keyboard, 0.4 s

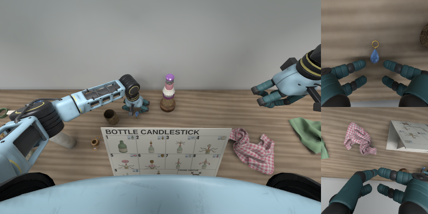R 319 349 213, 0 100 0, -100 0 -9, 0, tips 1 1 132, 19 13 106, -19 13 106, -19 -13 105. L -128 665 363, 0 100 3, -100 0 9, 30, tips 18 23 109, 19 -23 109, -19 -23 109, -19 23 109. Base. Head 0 60. Camera 680, 0 87 50, 100 0 0

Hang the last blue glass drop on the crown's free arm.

L> a1 f19 s1 e1
